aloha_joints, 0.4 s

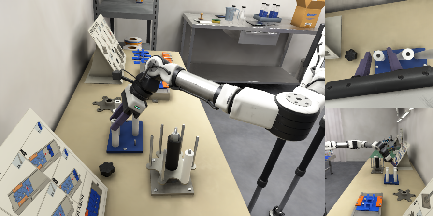R joints -29 88 89 90 123 70 -58, 906 -179 106, 59 -9 -80, -14 -99 0, 38. Torso joints 672. Camera 1017 438 546, -34 -78 -52, -93 36 7
[-0.498, 1.531, 1.546, 1.574, 2.141, 1.226, -1.019, 0.34, 0.672]

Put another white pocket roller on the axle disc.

[-0.499, 1.530, 1.546, 1.575, 2.140, 1.226, -1.018, 0.00, 0.672]
